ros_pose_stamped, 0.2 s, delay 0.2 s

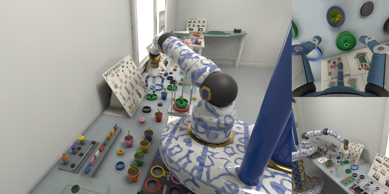R 481 -467 79, 1 1 -100, 63 77 1, 106, tips 0 -61 147, 53 31 147, -53 31 147. Base. Camera 47 539 602, 39 -78 -48, -90 -44 -2
pose: {position: {x: 0.4808, y: -0.4672, z: 0.0786}, orientation: {x: 0.337, y: 0.942, z: 0.004, w: 0.002}}
gripper: {position: 0.1063}
thumb: {thumb_x: 0.0000, thumb_y: -0.0610, thumb_z: 0.1468}
index: {index_x: 0.0530, index_y: 0.0305, index_z: 0.1467}
middle: {middle_x: -0.0530, middle_y: 0.0307, middle_z: 0.1466}
base: {forward: 0.0000, left: 0.0000, turn_left: 0.000}

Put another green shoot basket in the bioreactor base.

pose: {position: {x: 0.4779, y: -0.4652, z: 0.0260}, orientation: {x: 0.336, y: 0.942, z: 0.001, w: 0.006}}
gripper: {position: 0.1068}
thumb: {thumb_x: 0.0000, thumb_y: -0.0613, thumb_z: 0.1469}
index: {index_x: 0.0533, index_y: 0.0308, index_z: 0.1467}
middle: {middle_x: -0.0533, middle_y: 0.0309, middle_z: 0.1466}
base: {forward: -0.0001, left: -0.0003, turn_left: 0.000}
